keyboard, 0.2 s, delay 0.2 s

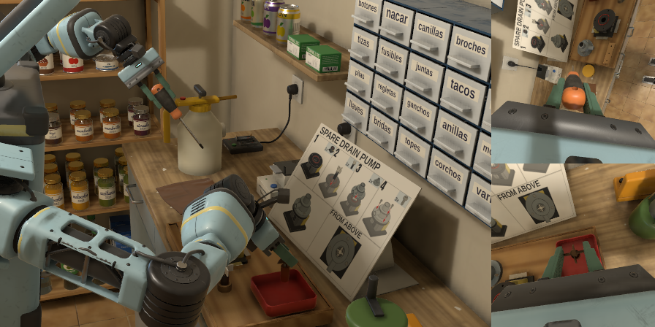R 111 730 1132, 61 76 22, 34 0 -94, 37. L -188 531 1530, 62 77 -13, -77 56 -32, 32. Base. Camera 877, 1 42 91, 100 -3 0

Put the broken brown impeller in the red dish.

R> f1 x37 L> x32
